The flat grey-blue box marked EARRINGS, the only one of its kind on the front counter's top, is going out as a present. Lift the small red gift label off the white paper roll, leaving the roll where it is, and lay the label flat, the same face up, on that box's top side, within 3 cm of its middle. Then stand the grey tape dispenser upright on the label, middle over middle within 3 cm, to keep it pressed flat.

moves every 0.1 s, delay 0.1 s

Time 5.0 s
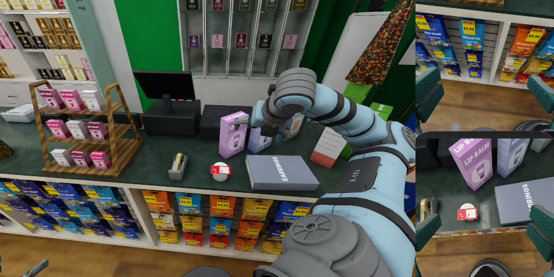C535 R540568355502577563598511484120e592551315 L375631290502558581600495502120e411616199

hold
R499500501
R495502505501498500500e497507503
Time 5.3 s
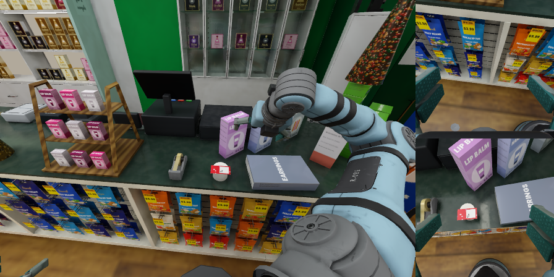C535 R540568355501577563598511484120e592551315 L375631290502558581600495502120e411616199

R488506512503496501500e492516510
R480511519505493502500e486524514
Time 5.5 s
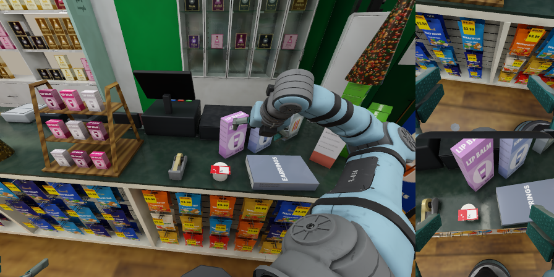C535 R538569357500577564598512486120e592552316 L375631290502558581600495502120e411616200

R474516524507492502500
R468520528509491503500
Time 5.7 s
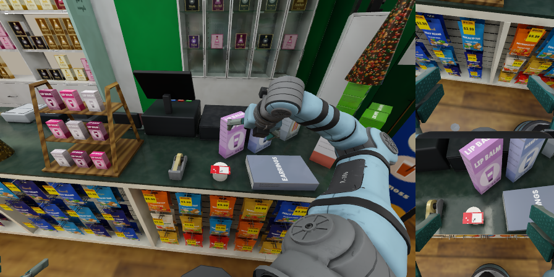C535 R534572362495574567599513492120e589557319 L375631290502558581600495502120e411616200

R465524528510491503500
R465529525511493502500
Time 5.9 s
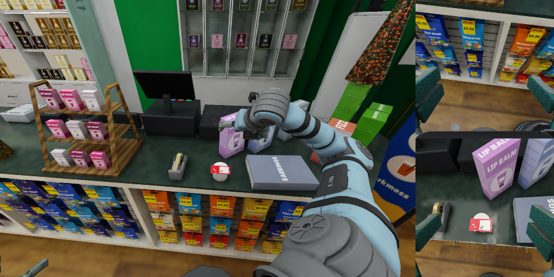C535 R527577368489570571599515500120e585566322 L375631290501558581600495502120e411616199

R467535522511496501500
R472540516510499500500
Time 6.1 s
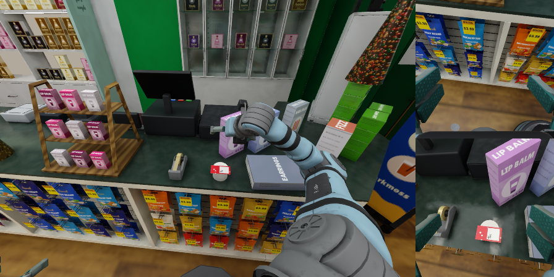C535 R519584374485565575599516506120e577579324 L374631290501558581600495502120e411616199

R480542508509502498500
R487545501508504495500
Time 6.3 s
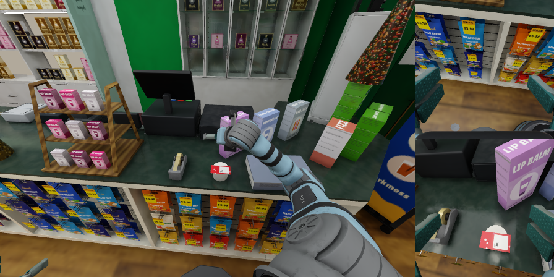C535 R514593377485560579599515507120e569594322 L375631290501558581600495502120e411616199

R495546493505507493500
R500544487503508491500
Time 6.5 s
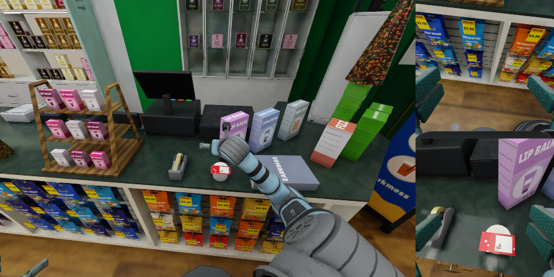C535 R512603377490557582599510505120e561607315 L375631290501558581600495502120e411616199

R504540483501508490500
R506534481499508489500
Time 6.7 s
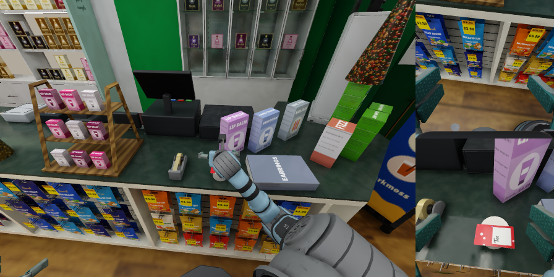C535 R512612374499556583600503499120e553617306 L375631290501558581600495502120e411616199

R506526482499506490500
R506519485499505492500
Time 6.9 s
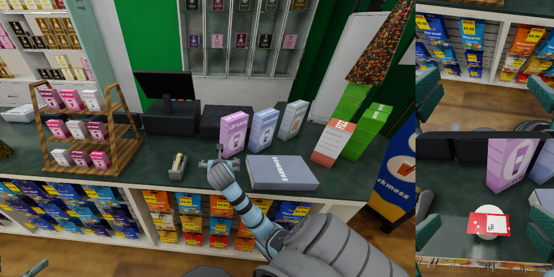C535 R513619370507557582600496494120e547624298 L375631290502558581600495502120e411616200

R504512490499504495500
R502505496
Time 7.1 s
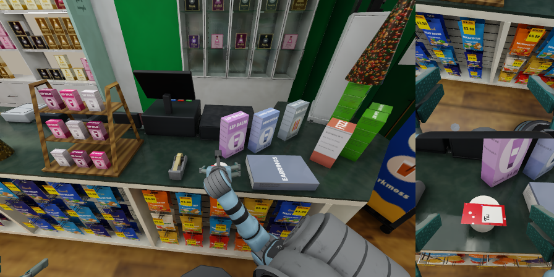C535 R514622368513557581599490491120e544627291 L375631290502558581600495502120e411616200

hold
hold
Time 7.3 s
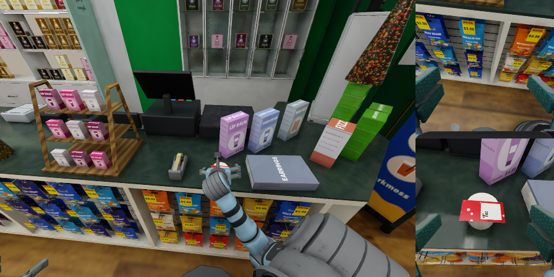C535 R515623367514557581599489490120e542627289 L375631290502558581600495502120e411616200

R501504506500500500484
R501509513
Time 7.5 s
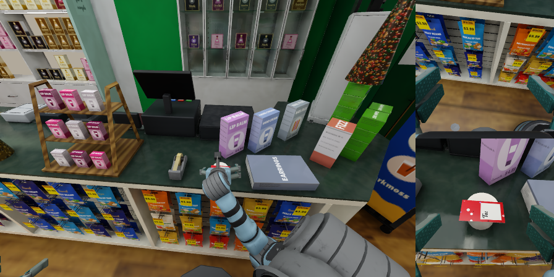C535 R515623367514557581599489490120e542627289 L375631290502558581600495502120e411616199

R502513519
R503516523
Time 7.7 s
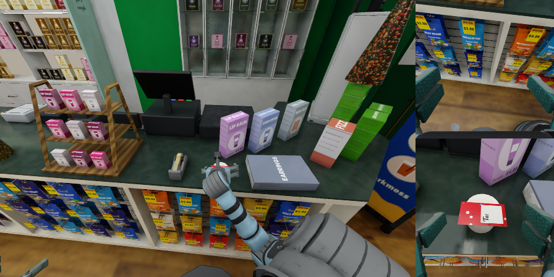C535 R515626371514557581599489490104e544627291 L375631290502558581600495502120e411616200

R503515519
R502511511
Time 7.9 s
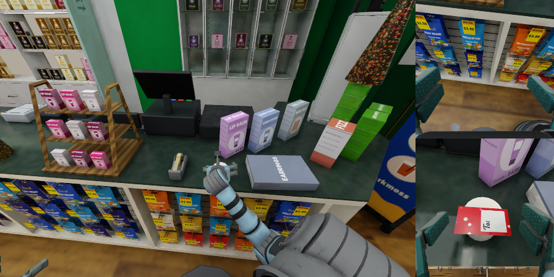C535 R516630376515557581599489490104e546626293 L375631290502558581600495502120e411616199

R501506505
hold
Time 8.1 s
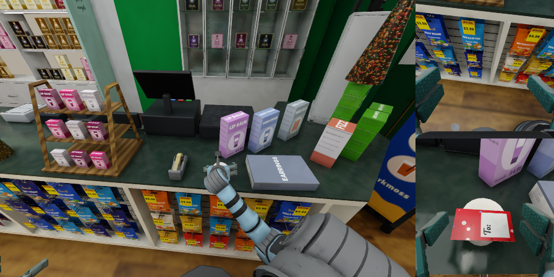C535 R516632378514557581599489490104e547625294 L375631290502558581600495502120e411616199

hold
R500499500500500500485
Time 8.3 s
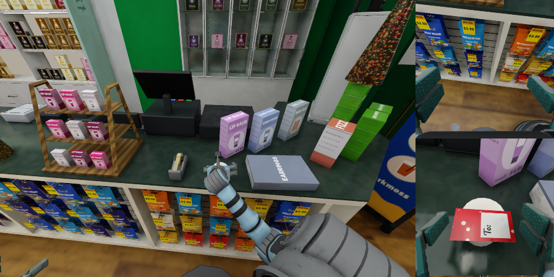C535 R516632378514557581599489490104e547625294 L375631290502558581600495502120e411616200

hold
R500500500
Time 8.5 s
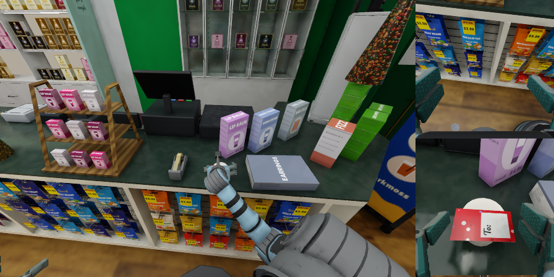C535 R516632378514557581599489490095e547625294 L375631290502558581600495502120e411616200

hold
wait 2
R501494500
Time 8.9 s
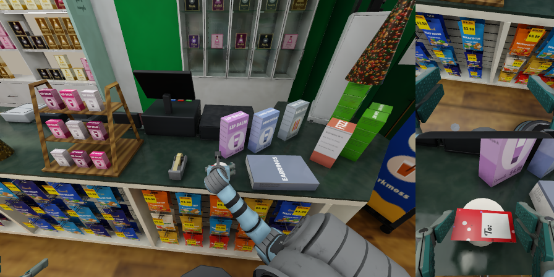C535 R516632378514557581599489490089e547625294 L375631290502558581600495502120e411616199

R504487500
R512480501500502500500
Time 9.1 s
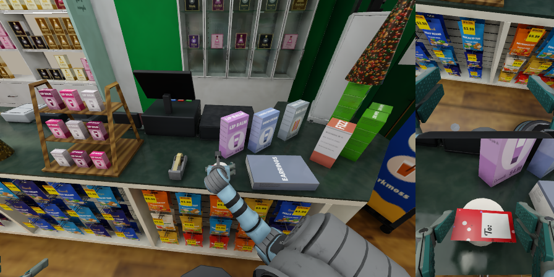C535 R516631378514557581599489490089e547625295 L375631290502558581600495502120e411616199

R522477502500506500500
R536483504500510500500
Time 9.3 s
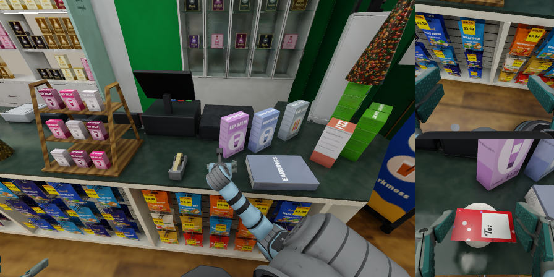C535 R518627378515557581599489489089e550623297 L375631290502558581600495502120e411616199

R546492505500514500500
R551497504500516500500
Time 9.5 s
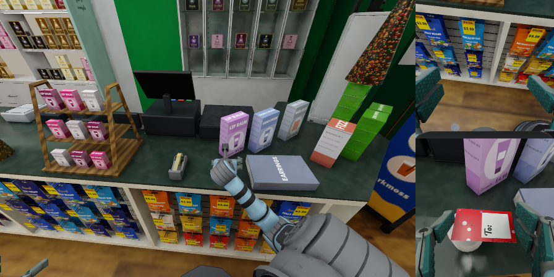C535 R525623379520557580598490483089e556620302 L375631290502558581600495502120e411616200

R552498504499516499500
R553498504499516499500
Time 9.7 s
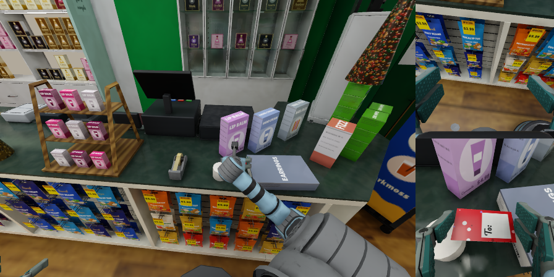C535 R536622380529557577595490472089e565615304 L375631290502558581600495502120e411616199

R552498503500517499500
R553499503500517499500
